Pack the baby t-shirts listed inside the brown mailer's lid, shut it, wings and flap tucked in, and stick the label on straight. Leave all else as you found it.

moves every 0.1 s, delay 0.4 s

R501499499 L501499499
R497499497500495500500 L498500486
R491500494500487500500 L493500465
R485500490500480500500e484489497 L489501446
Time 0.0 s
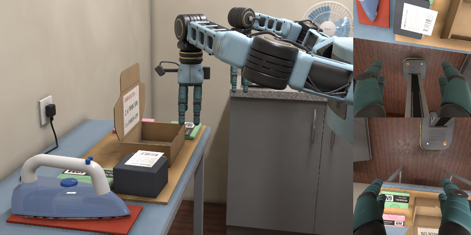C516 R557583646500600500492500400112t519434631i519566631m481566631r481434631e621546682 L513582552500600500508500600111t519566631i519434631m481434631r481566631e551537486

R482500488500475500500 L486501434
R480501487500473501500 L485501430
R480501488500473501500 L485501429
R480501488500473501500 L486500429
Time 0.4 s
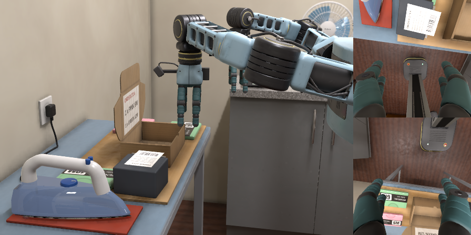C516 R554583645500600500502500400112t519434631i519566631m481566631r481434631e619544682 L511582545500600500508500600111t519566631i519434631m481434631r481566631e552538480

R480501488500473501500 L486501429
R480500488500472501500 L486501429
R480500488500472501500 L485501429
R484500490500478500500 L488501442
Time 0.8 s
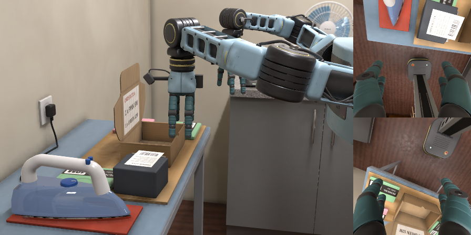C516 R548583641500600500530500405112t519434631i519566631m481566631r481434631e613540680 L506582524500600500508500600111t519566631i519434631m481434631r481566631e556540467

R491501493500486500500 L493500463
R496500497 L498500482
hold
hold
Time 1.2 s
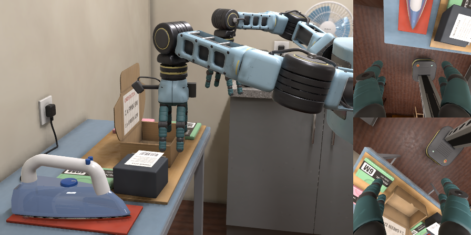C516 R542584638500600500556500417112t519434631i519566631m481566631r481434631e607537678 L501582503500600501508499600111t519566631i519434631m481434631r481566631e562542457

hold
hold
hold
hold
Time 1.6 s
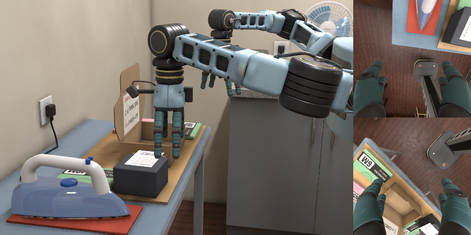C516 R540584637500600500561500421112t519434631i519566631m481566631r481434631e605536677 L501583498500600500508500600111t519566631i519434631m481434631r481566631e563542456

R502499499 L502499500
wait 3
R502499500 B501499500
B506496498
B515490494
B526482490
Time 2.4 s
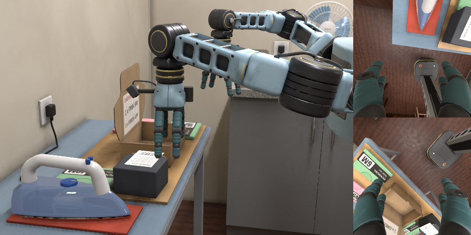C516 R540584637500600500561500420112t519434631i519566631m481566631r481434631e605536677 L501583498500600500508500600111t519566631i519434631m481434631r481566631e563542456

B536475487
B544469485
B550465483
B553463481
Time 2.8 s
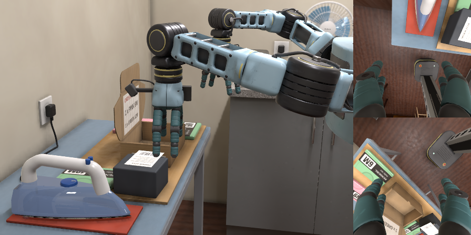C516 R539583640500600500560500420112t519434631i519566631m481566631r481434631e602536682 L497582501500600500509500600111t519566631i519434631m481434631r481566631e556542461

B553463481
B551464482
B547467483
B542471485
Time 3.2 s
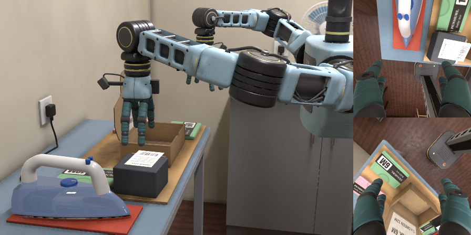C516 R524584660500600500556500417112t519434631i519566631m481566631r481434631e589536699 L476583524500600500514500599111t519566631i519434631m481434631r481566631e533542481

B534477488
B525483491
B514490495
hold
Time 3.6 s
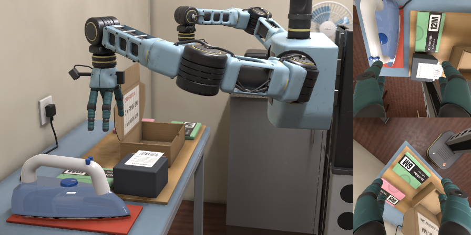C516 R510584683500600500552500414112t519434631i519566631m481566631r481434631e579536717 L455583549500600500519500598111t519566631i519434631m481434631r481566631e511542502

hold
hold
hold
hold
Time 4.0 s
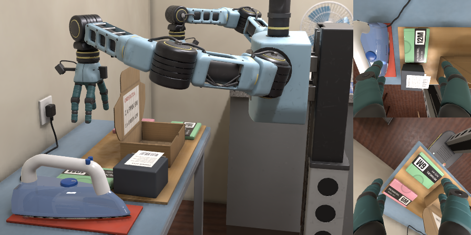C516 R505584693500600499550499413112t519434631i519566631m481566631r481434631e575536724 L447583560500600500521500598111t519566631i519434631m481434631r481566631e503542509

hold
hold
hold
hold
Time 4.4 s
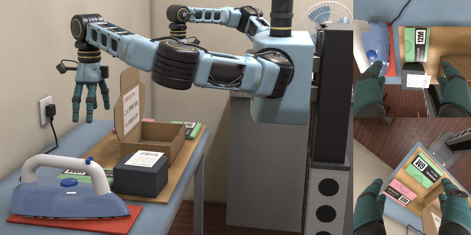C516 R505583692500600500550500413112t519434631i519566631m481566631r481434631e574536724 L448582559500600500521500598111t519566631i519434631m481434631r481566631e503542509

hold
hold
hold
Rt500496498i500504498m500504498r500496498
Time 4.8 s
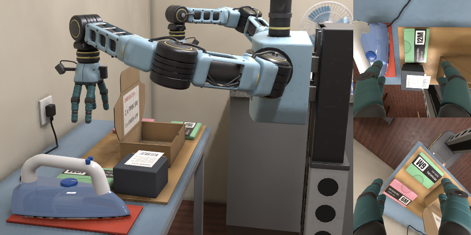C516 R505584692500600500550500413112t519434631i519566631m481566631r481434631e575536724 L447582560500600500521500598111t519566631i519434631m481434631r481566631e503542509

Rt500486493i500514493m500514493r500486493
Rt500478487i500523487m500523487r500477487
Rt500477484i500524484m500524484r500476484
Rt500484488i500517487m500517487r500483487
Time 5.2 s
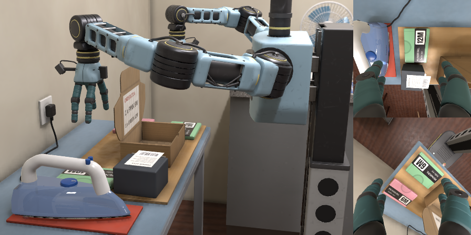C516 R505584692500600500550500413112t519433631i519566631m481566631r481434631e575536724 L447583560500600500521500598111t519566631i519434631m481434631r481566631e503542509

hold
Ri500504496m500504496r500496496
hold
hold
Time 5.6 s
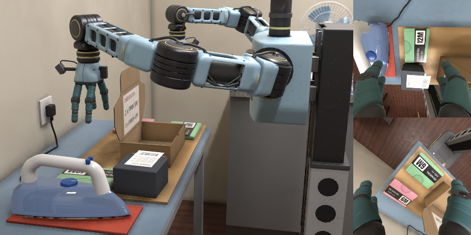C516 R505584692500600500550500413112t519411617i519588619m481588619r481412619e575536724 L447583560500600500521500598111t519566631i519434631m481434631r481566631e503542509

Lt500504498i500496498m500496498r500504498
Lt500513493i500487493m500487493r500513493
Lt500522487i500478487m500478487r500522487
Lt500523484i500476484m500476484r500524484
Lt500516488i500482487m500482487r500518487
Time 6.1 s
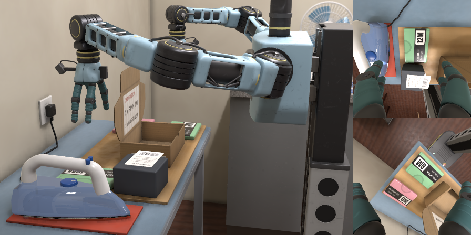C516 R505584692500600500550500413112t519405613i519593614m481593614r481407614e575536724 L447583560500600500521500598111t519567631i519433631m481433631r481567631e503542509

hold
hold
hold
R488511498500492500500t500505504i500495504m500495504r500505504 L490514498t500495504i500505503m500505503r500495503
